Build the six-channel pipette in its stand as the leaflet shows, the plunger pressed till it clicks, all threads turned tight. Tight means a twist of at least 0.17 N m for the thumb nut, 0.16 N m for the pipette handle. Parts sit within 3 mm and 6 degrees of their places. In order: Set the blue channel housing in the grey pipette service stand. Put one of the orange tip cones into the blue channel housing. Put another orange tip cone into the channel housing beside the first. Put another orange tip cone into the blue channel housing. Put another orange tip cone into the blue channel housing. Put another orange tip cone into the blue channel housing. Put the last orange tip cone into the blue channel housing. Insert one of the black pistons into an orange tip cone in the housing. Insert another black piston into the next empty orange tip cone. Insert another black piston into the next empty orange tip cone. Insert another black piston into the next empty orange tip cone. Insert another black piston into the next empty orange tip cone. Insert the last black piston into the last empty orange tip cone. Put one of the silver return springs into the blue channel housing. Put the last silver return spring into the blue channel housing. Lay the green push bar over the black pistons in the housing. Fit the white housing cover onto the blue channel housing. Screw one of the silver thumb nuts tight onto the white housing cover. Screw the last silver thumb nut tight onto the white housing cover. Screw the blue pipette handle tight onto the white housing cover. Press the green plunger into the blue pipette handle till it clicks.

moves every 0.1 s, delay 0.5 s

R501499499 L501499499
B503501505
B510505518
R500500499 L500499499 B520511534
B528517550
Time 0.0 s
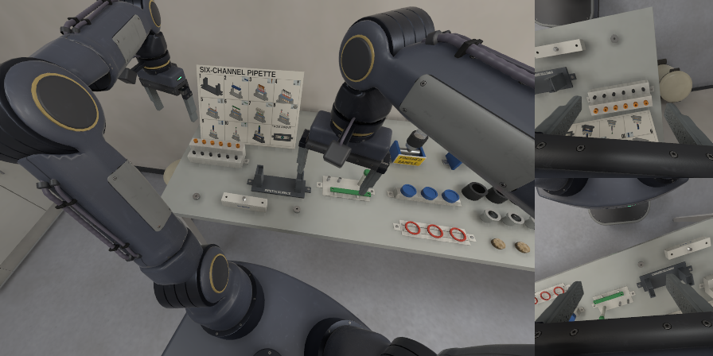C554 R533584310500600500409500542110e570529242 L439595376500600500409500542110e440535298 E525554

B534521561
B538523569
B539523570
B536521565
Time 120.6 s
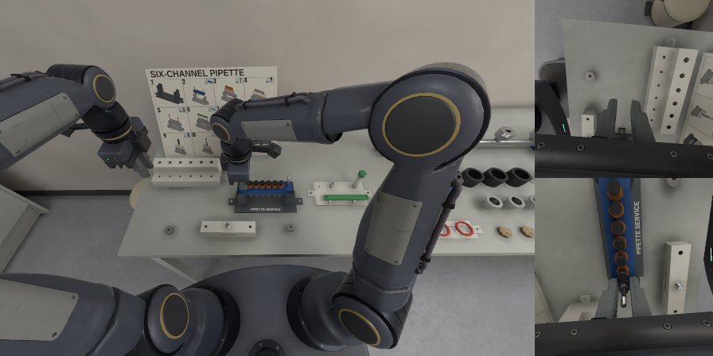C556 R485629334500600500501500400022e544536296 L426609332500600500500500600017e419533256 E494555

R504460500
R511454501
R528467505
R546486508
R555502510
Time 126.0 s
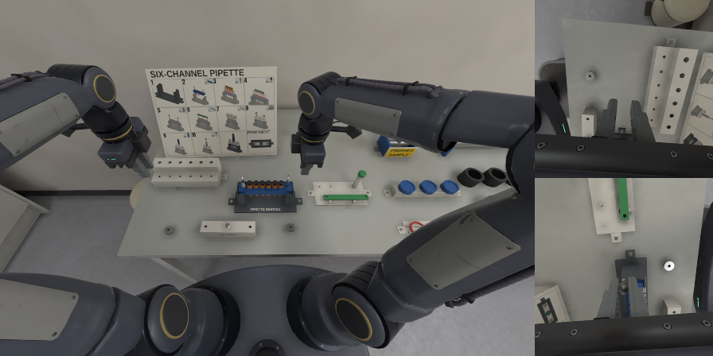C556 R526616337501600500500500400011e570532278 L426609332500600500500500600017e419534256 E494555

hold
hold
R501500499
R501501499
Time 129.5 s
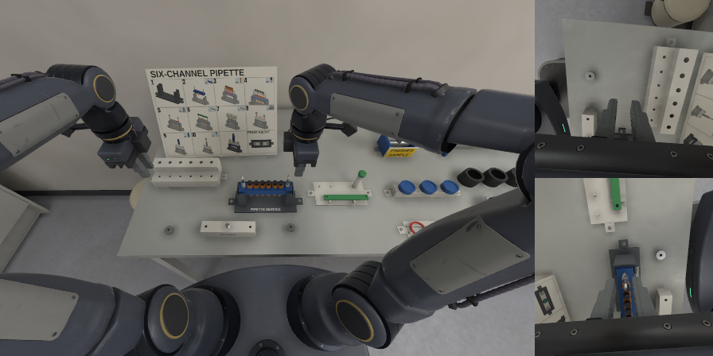C556 R525612335500600500500500400027e570531276 L426609332500600500500500600017e419533256 E494555

R553517501
R548517501
R541517500
R528518500
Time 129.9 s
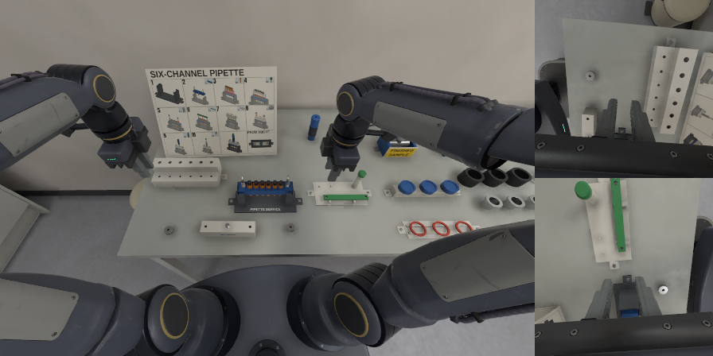C556 R548618335499600500500500400030e576532269 L426609332500600500500500600017e419534256 E494555

R515518500
R506511500
hold
hold
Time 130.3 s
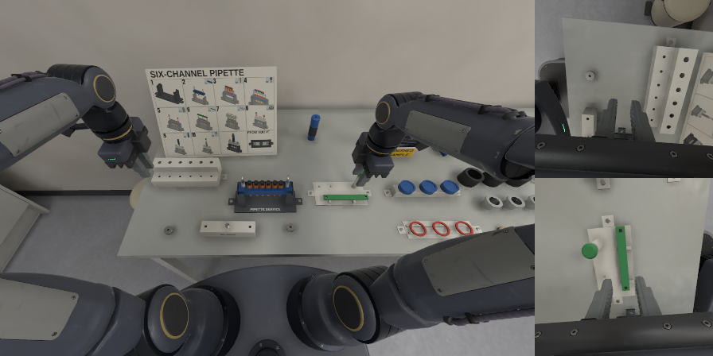C556 R569626336499600500500500400030e578532266 L426609332500600500500500600017e418534256 E494555

hold
R496508499
R493518499
R490527499
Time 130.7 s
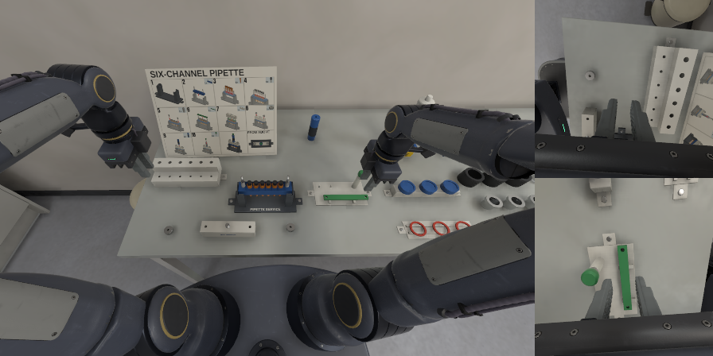C556 R575632336500600500500500400030e578533269 L426609332500600500500500600017e418534256 E494555

R489530499
R490529499
R493526499
R497522499
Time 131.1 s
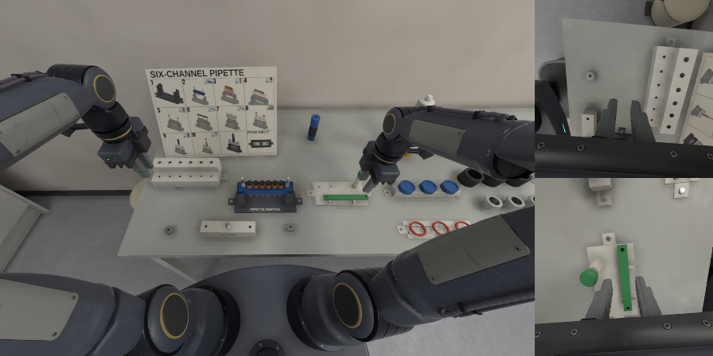C556 R574634336500600500500500400030e578533270 L426609332500600500500500600017e418533256 E494555

R499518499
R500511499
R501505499
R501501499
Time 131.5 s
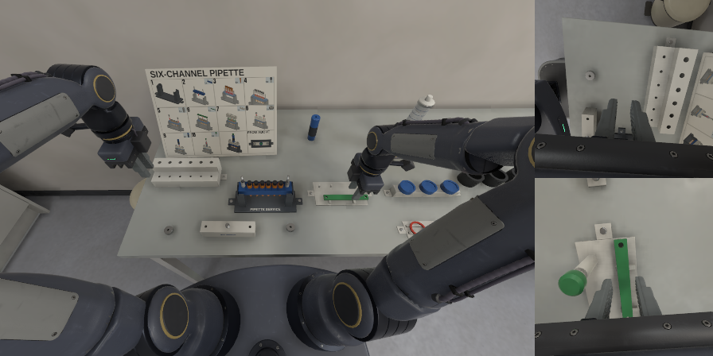C556 R570646336500600499500499400030e576534278 L426609332500600500500500600017e419534256 E494555

R500500499
hold
R500500500500500500480
hold
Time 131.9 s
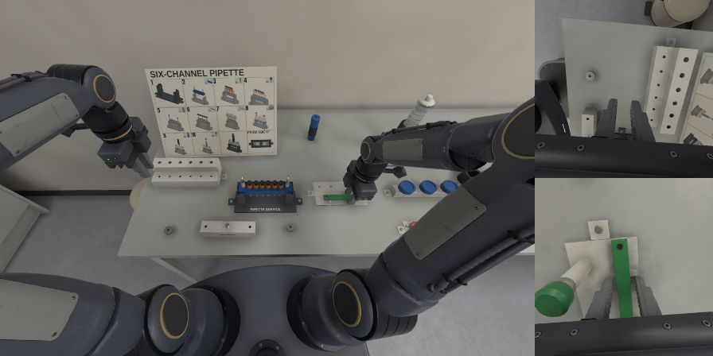C556 R570653336500600500500500400030e575535284 L426609332500600500500500600017e419534256 E494555

R500499499
hold
hold
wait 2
R500499499500500500493
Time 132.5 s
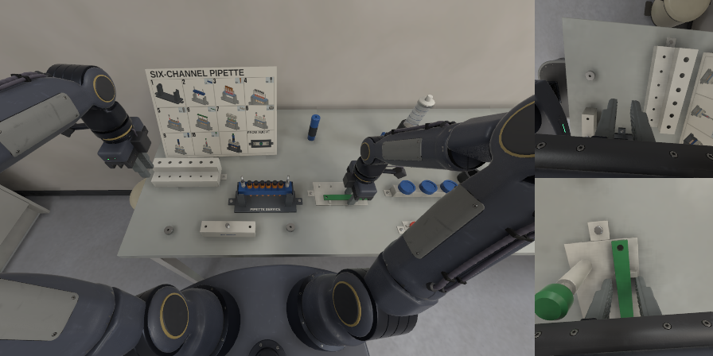C556 R570653336500600500500500400030e575536285 L426609332500600500500500600017e419534256 E494555

R500493499
R500481500
R500467500
R499455499
R495447499
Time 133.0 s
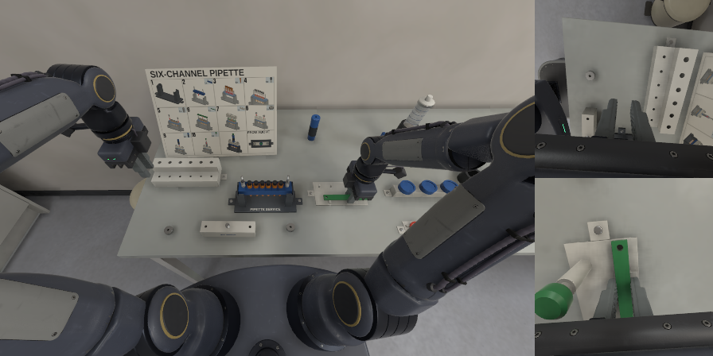C556 R570653336500600500500500400017e575535285 L426609332500600500500500600017e419534256 E494555

R489447499500500500500
R479451499
R467461498
R455471498
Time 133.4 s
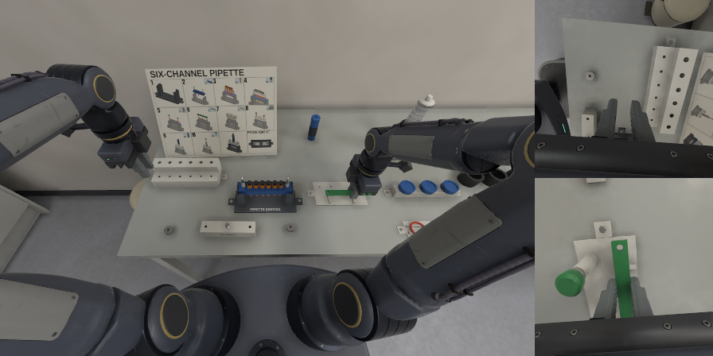C556 R570644336500600500500500400017e576534279 L426609332500600500500500600017e419533256 E494555

R448484497
R445492498
R444494498
R444494497
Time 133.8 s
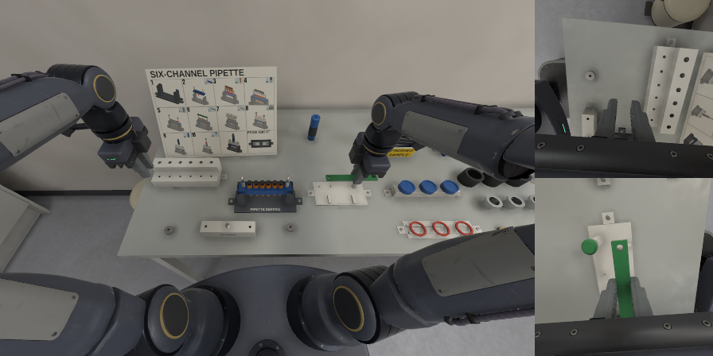C556 R563623336500600500500500400017e578532266 L426609332500600500500500600017e418534256 E494555

R445494497
R445494497e477498520
R447494498
R454497498
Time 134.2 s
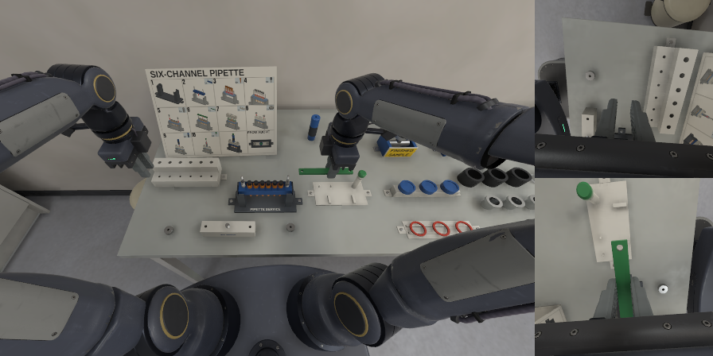C556 R545616335500600500500500400017e576532269 L426609332500600500500500600017e419534256 E494555

R464501498
R476506498
R486512498
R494512499
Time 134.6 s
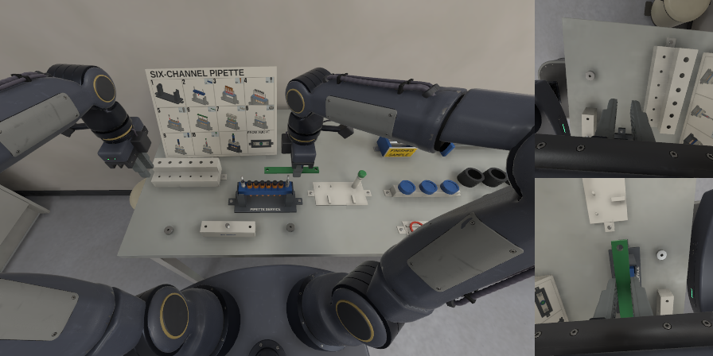C556 R522614335500600500500500400017e569531277 L426609332500600500500500600017e419533256 E494555

R499506499
hold
hold
hold
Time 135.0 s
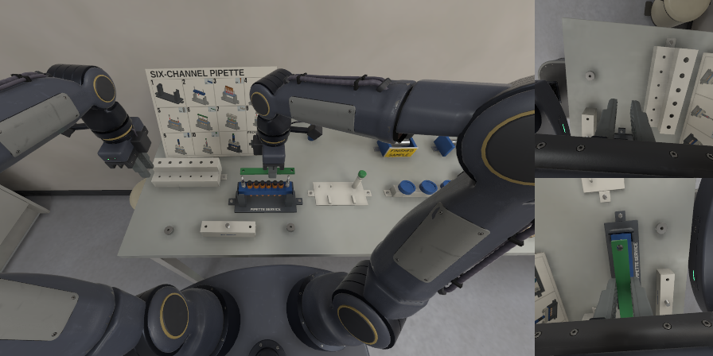C556 R505615334500600500500500400017e561532284 L426609332500600500500500600017e419533256 E494555

R501500500
R501501500
R501504500
R501505499
R501504499
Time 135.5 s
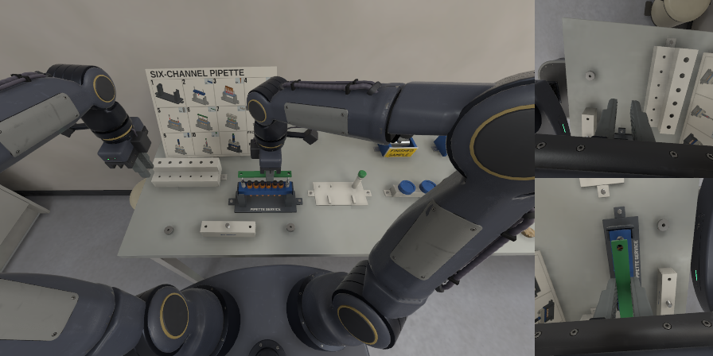C556 R504618334500600500500500400017e559532285 L426609332500600500500500600017e419533256 E494555

hold
hold
hold
R501505499 L509504495500500499533
R501512499 L519509489500500497500
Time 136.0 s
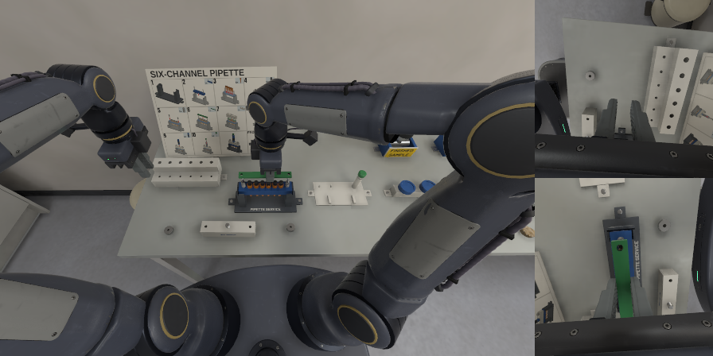C556 R504619334500600500500500400017e559532286 L426609332500600500500500600017e419533256 E494555

R501514499 L529515483500501495500
R500511499 L535518480501500494500
R500507499 L539520478500500493500
R501504499500500500513 L541520477500500492500
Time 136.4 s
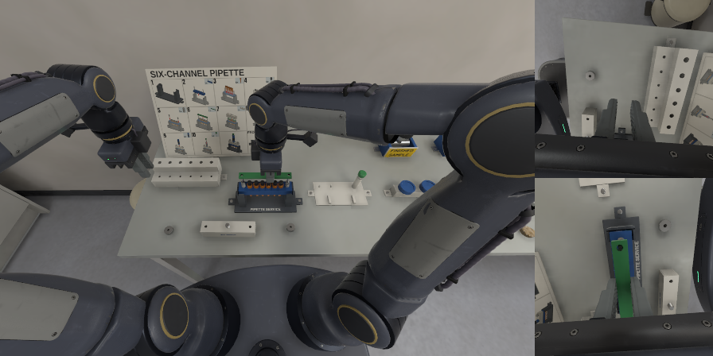C556 R504620334500600500500500400017e559532286 L426609331500600500500500600017e419533256 E494555

L541521477500501492500
R500498499 L542521476500501493500
R500487500 L539520478500500493500
R503476499 L537518480500500493500
